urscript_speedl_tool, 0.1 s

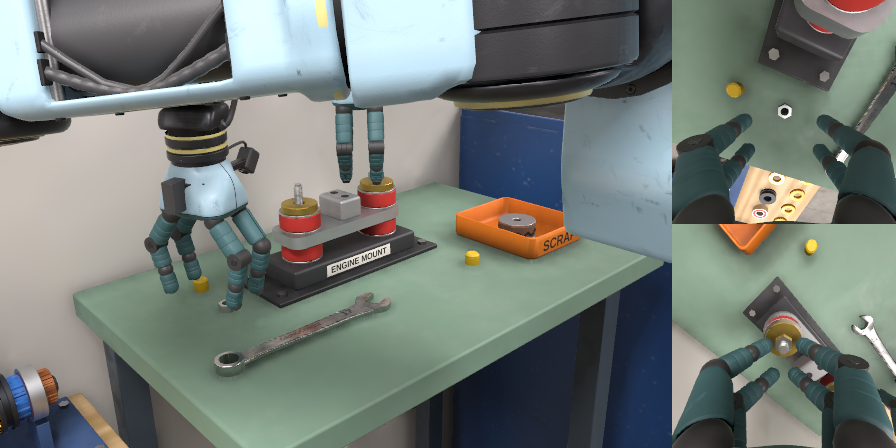R 23 233 828, 0 100 0, -4 0 -100, 23, tips 18 -19 130, 19 20 131, -19 12 130, -19 -13 130. L -141 305 663, 0 100 1, 87 0 -49, 66, tips 18 42 130, 19 -41 131, -19 -41 131, -19 41 131. Base. Camera 346, -1 35 94, 100 4 0

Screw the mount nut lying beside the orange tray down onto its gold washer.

speedl(in_tool([0.005, 0.041, -0.002, -0.03, 0.06, -2.20]), a=5) # right
rq_move(208) # right
set_thumb([0.000, 0.000, 0.000]) # right
set_index([0.000, 0.000, 0.000]) # right
set_middle([0.000, 0.012, 0.000]) # right
set_ring([0.000, 0.000, 0.000]) # right
speedl(in_tool([0.000, 0.000, 0.000, 0.00, 0.00, 0.00]), a=5) # left
rq_move(103) # left
set_thumb([0.000, 0.000, 0.000]) # left
set_index([0.000, 0.000, 0.000]) # left
set_middle([0.000, 0.000, 0.000]) # left
set_ring([0.000, 0.000, 0.000]) # left
set_base([0.000, 0.000, 0.00])
